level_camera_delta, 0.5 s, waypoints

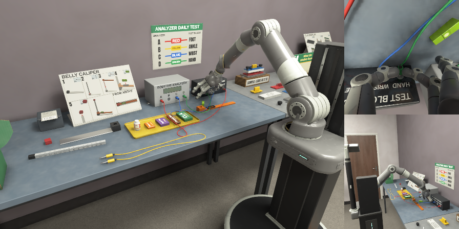R 241 559 1506, -32 88 35, -87 -13 -48, 5, tips 0 -18 159, 30 94 176, 0 11 161, -30 94 176. Base. Camera 604, 0 43 90, 100 1 0

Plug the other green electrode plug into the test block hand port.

R494499509502500501495t500517489i500501500m500476484r500500500 B500500499
